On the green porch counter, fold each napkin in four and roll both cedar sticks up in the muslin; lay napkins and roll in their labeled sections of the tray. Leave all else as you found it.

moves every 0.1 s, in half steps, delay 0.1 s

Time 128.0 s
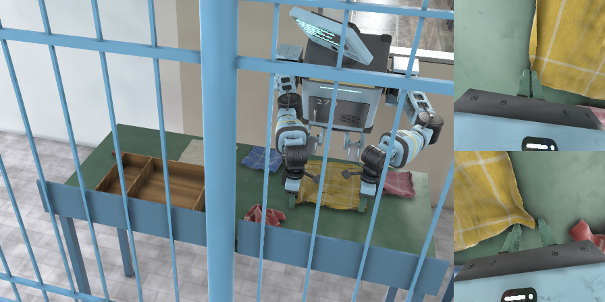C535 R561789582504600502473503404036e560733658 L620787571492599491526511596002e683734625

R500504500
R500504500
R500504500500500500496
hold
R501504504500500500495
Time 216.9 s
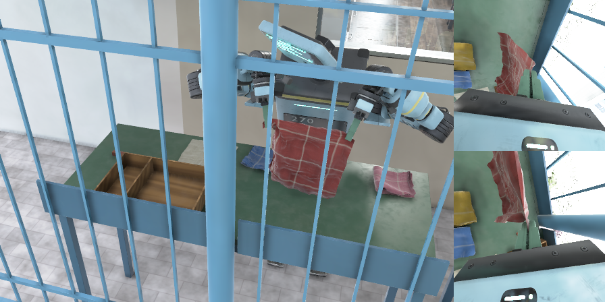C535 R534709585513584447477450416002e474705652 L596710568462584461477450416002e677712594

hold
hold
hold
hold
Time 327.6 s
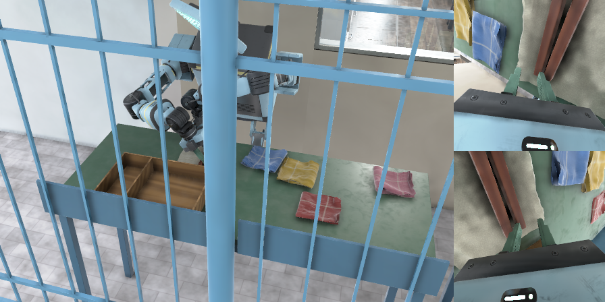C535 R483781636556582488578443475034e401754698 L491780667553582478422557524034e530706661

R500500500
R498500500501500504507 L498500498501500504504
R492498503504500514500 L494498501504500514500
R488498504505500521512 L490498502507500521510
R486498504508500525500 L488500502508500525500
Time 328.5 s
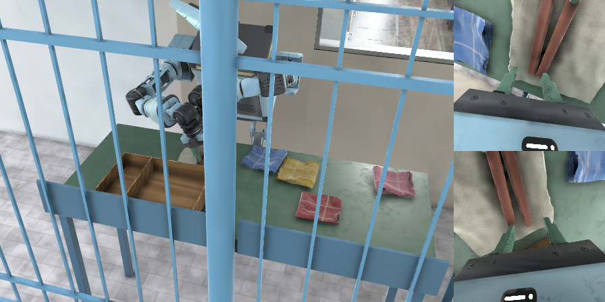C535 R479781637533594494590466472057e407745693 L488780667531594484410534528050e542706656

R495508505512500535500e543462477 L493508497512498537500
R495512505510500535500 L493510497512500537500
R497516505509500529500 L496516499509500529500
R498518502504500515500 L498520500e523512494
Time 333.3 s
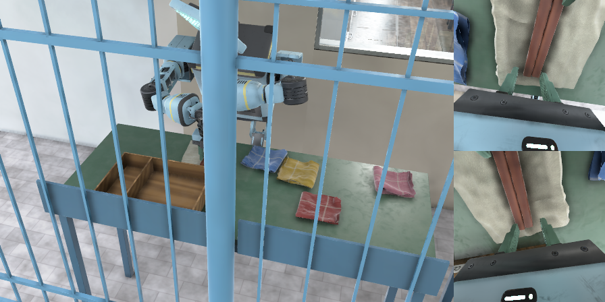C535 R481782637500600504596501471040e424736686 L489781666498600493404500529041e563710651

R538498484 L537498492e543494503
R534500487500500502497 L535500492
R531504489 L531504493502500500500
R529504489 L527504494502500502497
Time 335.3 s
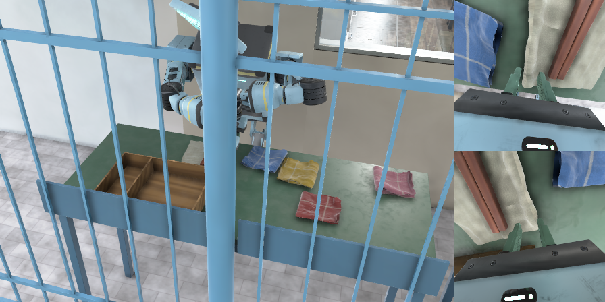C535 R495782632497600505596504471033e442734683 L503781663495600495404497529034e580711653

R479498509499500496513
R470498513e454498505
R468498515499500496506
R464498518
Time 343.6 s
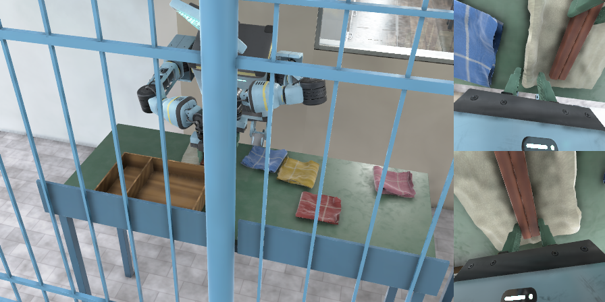C535 R478787640501600503596500471035e419740687 L503782663495600495404497529034e580711652

R514494498500488500500
R518500499500488500500
R516504499500490500500
R510508498500490500500
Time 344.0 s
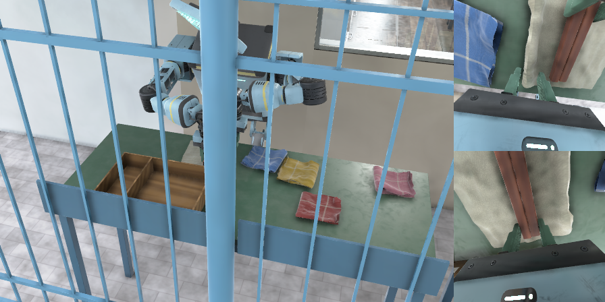C535 R481785640500600503598501478035e421739687 L503782663495600495404497529034e580711652

R504514499e502500500
R502516500
hold
hold
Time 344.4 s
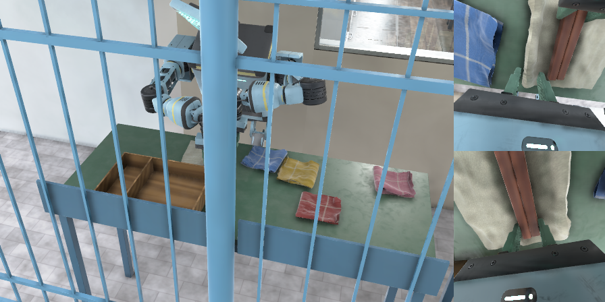C535 R483788640500600503598501483035e422739686 L503782663495600495404497529034e580711652

R500500500
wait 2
R500500500502500500510
R500500500500500500509
hold
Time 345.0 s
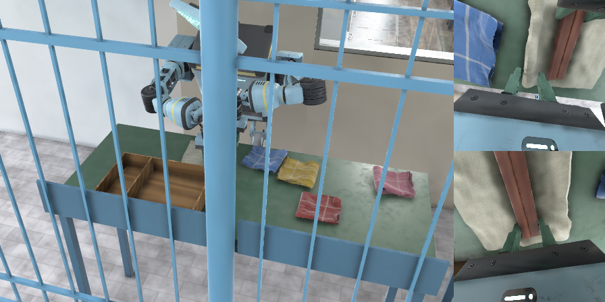C535 R483788640500600504598500483043e423739686 L503782663495600495404497529034e580711652

hold
hold
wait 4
R500488500 L500500500500494500500
R500476500 L498500502500486500500
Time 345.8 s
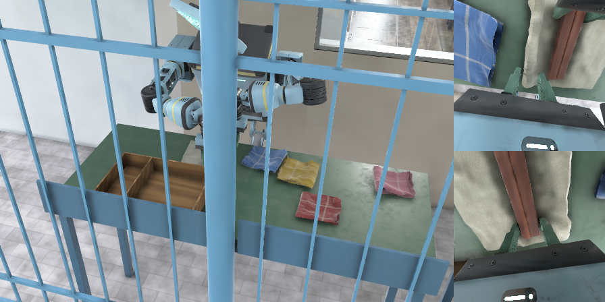C535 R483788640500600503598500483044e422739686 L503782663495600495404497529034e580711652

R500472498 L498500502500484500500
R502476498 L500500502500484500500
R509480494 L500500502
R519486491502500502496 L500502502500496500500
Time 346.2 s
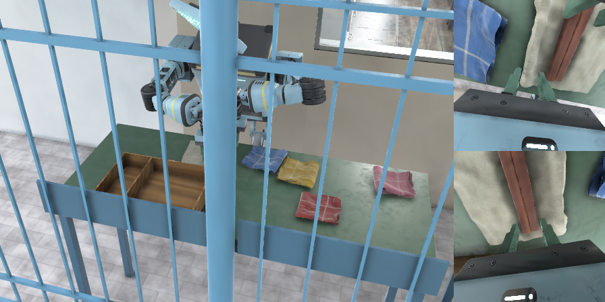C535 R483783640500600503598500483044e423737686 L503782664496600494402497519034e579711652

R530490487 L500502502
R538494486500500502500
R536496486 L500500502
R533500489498500502496 L501500504
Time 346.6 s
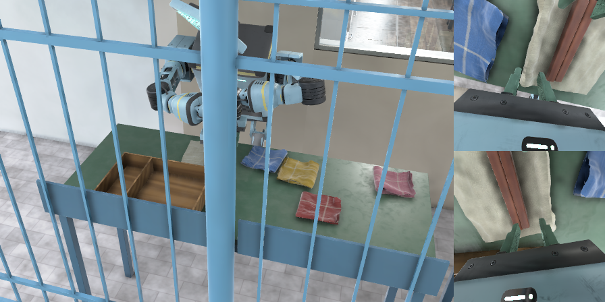C535 R489781637499600504598502483040e430735684 L503782664496600494402497517034e579711652

R529504489
R527506492500500502500 L500502502
R525508492
R521508495
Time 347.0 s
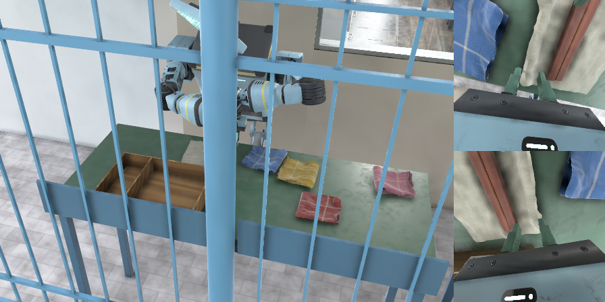C535 R495781635498600504598503483036e438734683 L503782664496600494402497517034e579711652

R514504496
R504500499500500500497
R500500500500500500497
hold
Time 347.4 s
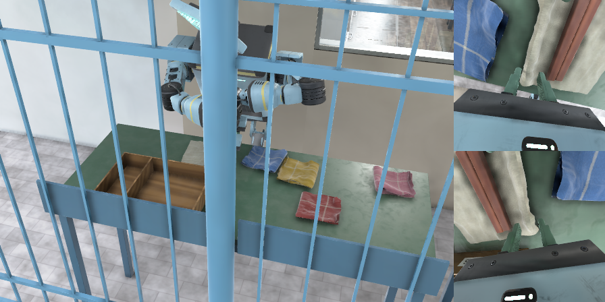C535 R498782634497600504598503483034e442735683 L503782665496600494402497517034e579711652

hold
hold
R502506500 L504506499500500500497
R504514497500500500496 L506514499500500500495
R506520497 L506520499
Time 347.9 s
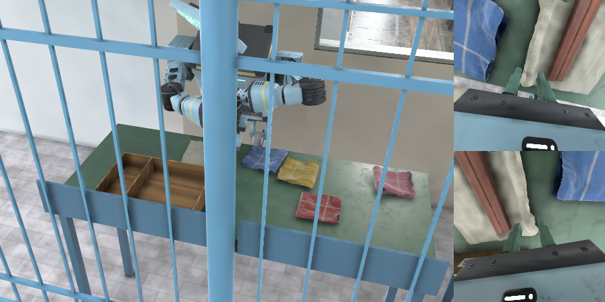C535 R498783634497600504598503483029e442735683 L504783664496600494402497517029e579711652

R504522499 L504520499e500502500
R500522502e498504500 L502520500e498504500
R500518500 L500516500
R500508498 L500510500
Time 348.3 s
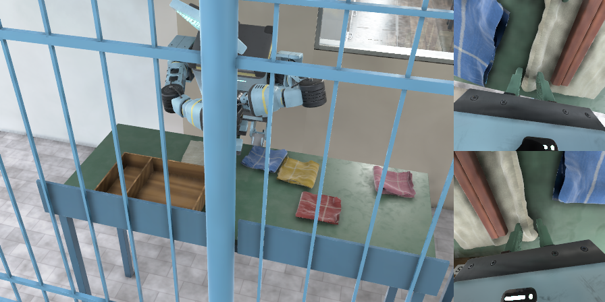C535 R499787634497600504598503483029e443737683 L504787664496600494402497517029e579713652

L500506500
hold
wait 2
R500502500 L500502500
R500504500
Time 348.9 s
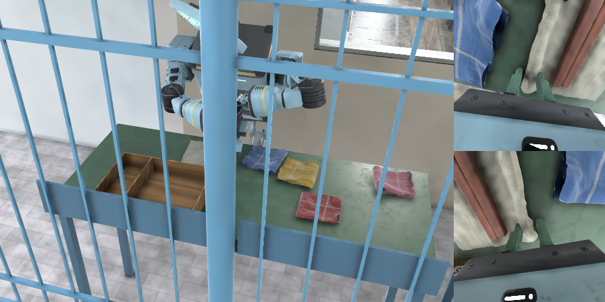C535 R499788634497600504598503483029e443737683 L504788664496600494402497517029e579714652

R500506500 L500504500
R500504500 L500504500
R500504500 L500504500
R500504500 L500504500
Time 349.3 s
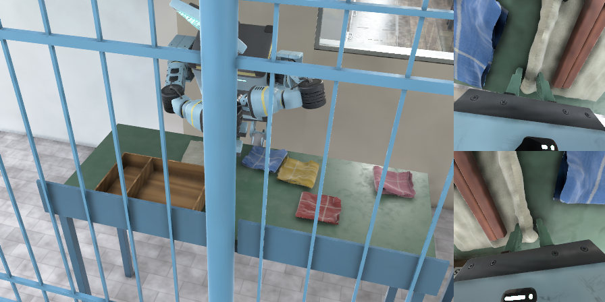C535 R499789634497600504598503483029e443738683 L504789664496600494402497517029e579714652

R500506500 L500504500
R498506500500500500496 L500504500500500500496
L498506500
R494506501500500502496 L496506501500500500493
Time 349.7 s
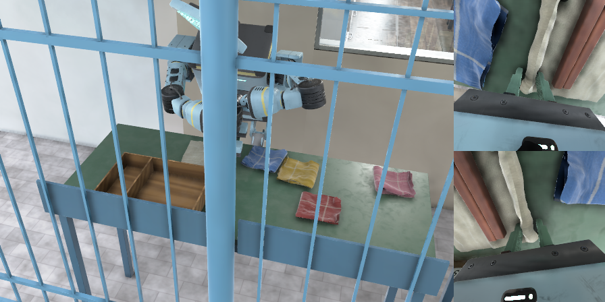C535 R499790634498600504598503483026e443738683 L504789664496600494402497517028e579714652

R492506501 L492504501
R490504502502500502495 L490504502500500502495
R490504502 L490504502
R494504501500500502496 L492504501500500502496
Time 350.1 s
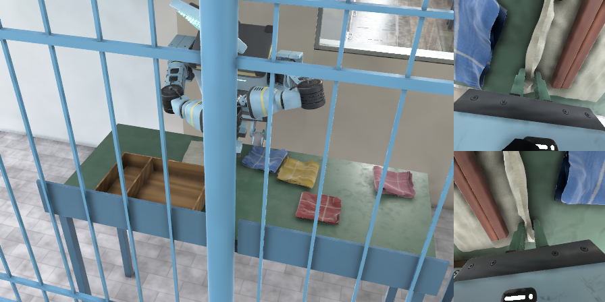C535 R498790634497600504598503483018e442738683 L504790664496600494402497517018e578714651

R492506501
R492504501500500500493 L494504501500500500493
R490504502502500500493 L490504502500500500493
R492506501502500500495 L490504502500500500495
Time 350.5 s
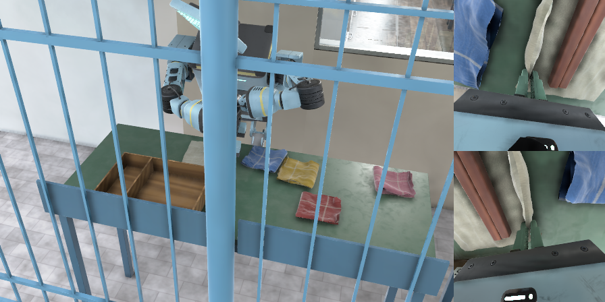C535 R497790634497600504598504483003e441738683 L502789665496600494402497517004e577714651

R494504501
hold
hold
R498506500
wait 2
R496500501 L498498500
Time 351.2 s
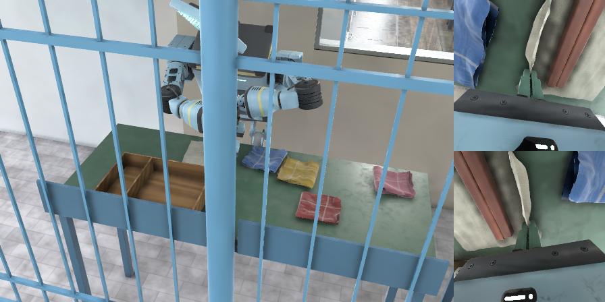C535 R496790634497600504598504483002e440738683 L501789665496600493402497517002e576714651

R496494501 L496490501500498500500
R496488501500498500500 L496486499
R496484501 L496484499500498500500
R492484501 L492484501
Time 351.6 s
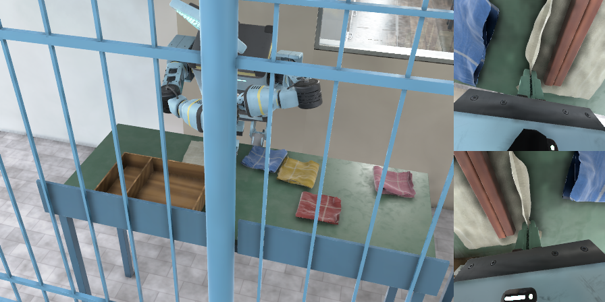C535 R495788635497600504599504484002e439738683 L501787665496600493401497516002e575714651

R490484502 L488482504
R488484502 L486484502
R485484504 L484484502500500502500
R483484505 L482486503
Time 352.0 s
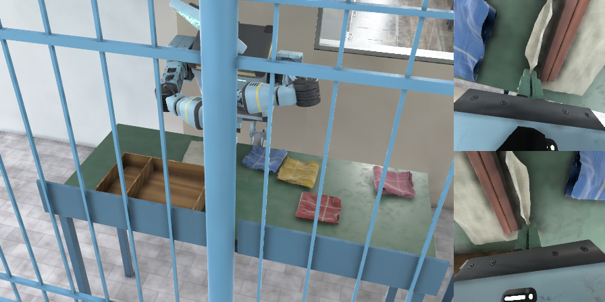C535 R493785635497600504599504484002e437736683 L498784665496600494401497516002e574712651

R480486503500500502500 L480486503500500502500
R478490503 L478490503500500502500
R480496503500500502500 L478496503501500504500
R480500503501500504500 L478500503
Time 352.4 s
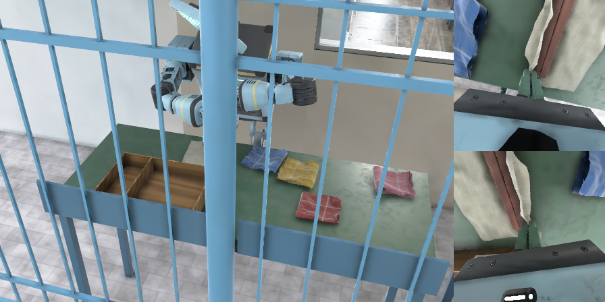C535 R489782636496600504599505484002e433735684 L494781666494600494401495516002e571711651

R478502503 L480502503500500502500
R482504503502500502500 L483506505500500502500
R486508502502500502500 L485508504501500504500e490500500
R488510502501500504500 L488510502
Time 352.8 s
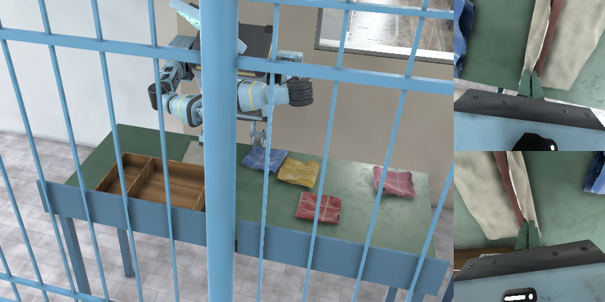C535 R485783636494600505598507484002e430735684 L490782667492600494402493516002e567712651

R490512504 L492510499501500504500
R494508501500500502500 L494508501
hold
hold
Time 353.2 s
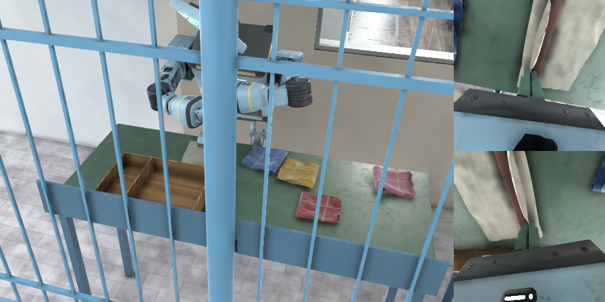C535 R483784637492600505598508484002e429736685 L488784667490599495402491516002e566712651

hold
R500502500
hold
R500504500 L500502500
hold
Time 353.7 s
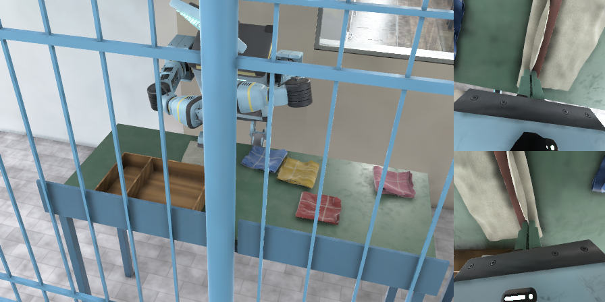C535 R483784637492600505598509484002e429736685 L488784667490599494402491516002e566712651

L500504500
hold
L500504500
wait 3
R494502501500500500510 L496502499502500500510
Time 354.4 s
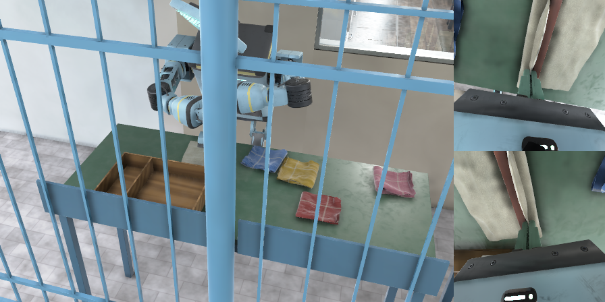C535 R483784637492600505598508484002e429736685 L488784667490599494402491516002e566713651

R490502502500500500513 L492502501502500500513
R490502502 L490502502500500500500
R494502503500500500506 L492502501500500500507
R494502501 L492502501
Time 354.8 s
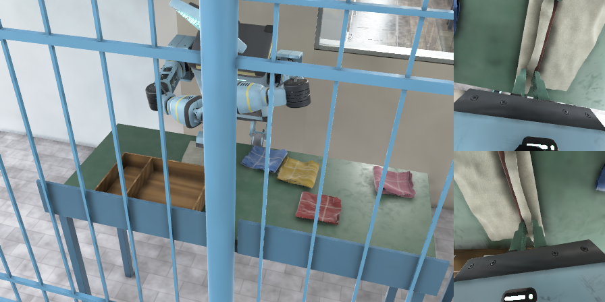C535 R482784637492600505598508484020e428736685 L486784667490599495402491516021e565713651

R492502501500500502507 L492502501500500500506
R492502501 L492502501
R492502501502500500506 L494502501500500500506
R492502501 L494502501
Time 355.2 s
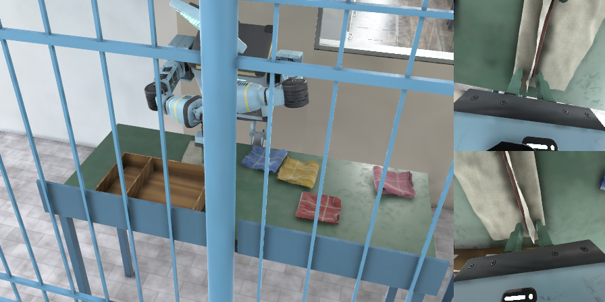C535 R480784637492600505598509484033e427736685 L485784667490599495402491516033e563713651

R492504501 L492502501
hold
R498502500
hold
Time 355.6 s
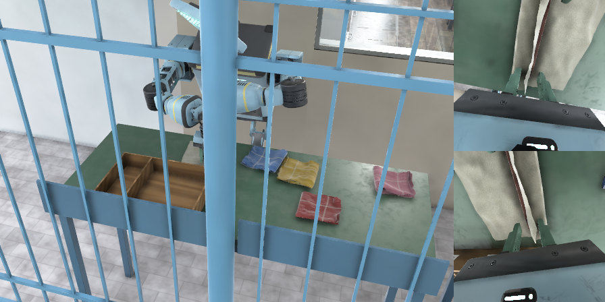C535 R479784637492600505598508484034e425736685 L484784667490599495402491516034e562713651

hold
R498500500 L498500502
R496498501498498502500 L496498503
R494496501 L494496501
R494494501 L494494501
R492494501 L494496501
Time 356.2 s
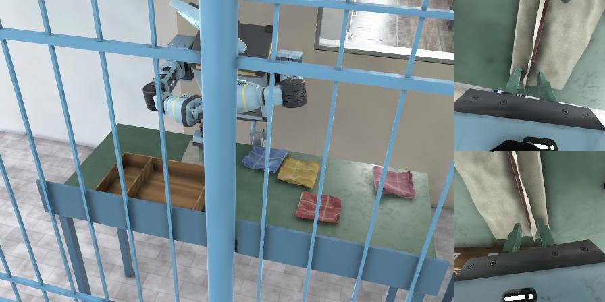C535 R478783637491600504598509484034e425736685 L483783668490599495402491516034e561713651

R492496501 L492496501
R490498502 L490498502
R490498502 L488498502
R490500502 L488500502
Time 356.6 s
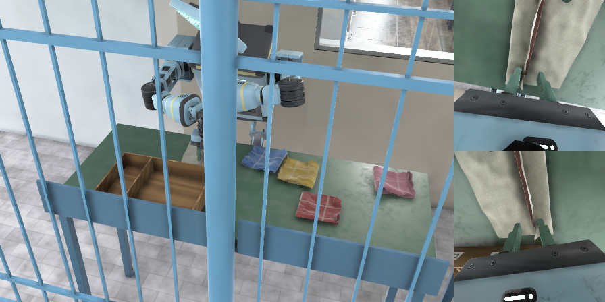C535 R476783638491600504598509484034e423735686 L481783668490599495402491516034e559712651

R490500502 L490500502
R492502501 L492502501
R494502501 L494502501
R496506501 L496504501
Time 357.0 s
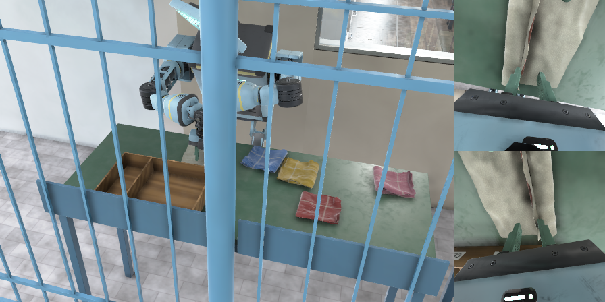C535 R474783638491600504598509484034e421735686 L479783669490599495402491516034e557713651

R496506501 L496506501
R498504500
R500502500 L500502500
hold
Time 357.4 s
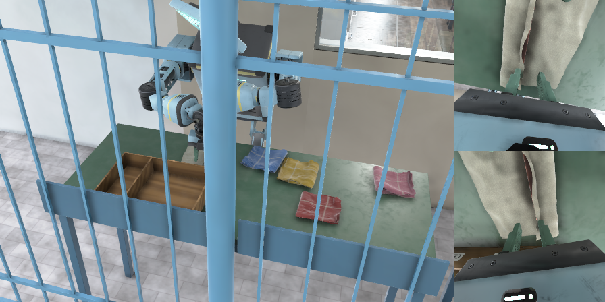C535 R474784638491600504598509484034e420736687 L478784669490599495402491516034e556713651

hold
hold
R500502500 L500502500
R500504500
R500504500 L500504500
R500506500
hold
R498504500
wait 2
